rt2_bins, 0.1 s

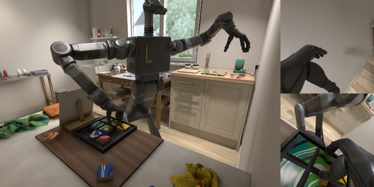R 158 -342 45, -1 0 -100, -41 91 1, 52, tips 16 12 124, 24 79 126, 7 79 125, -11 42 56, -22 42 51. L 361 397 431, 1 0 -100, -100 0 -1, 96, tips 15 12 123, 21 -106 124, 4 -106 125, -13 -107 122, -28 -104 102. Base. Camera 898 -575 470, -83 46 -31, 49 87 -2

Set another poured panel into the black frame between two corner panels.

0 128 128 128 128 128 128 157 128 128 128 128 128 128 128 128 128 128 128 128 128 128 128 128 128 128 128 128 128 0 128 128 128 128 128 128 128 128 128 128 128 128 128 128 128 128 128 128
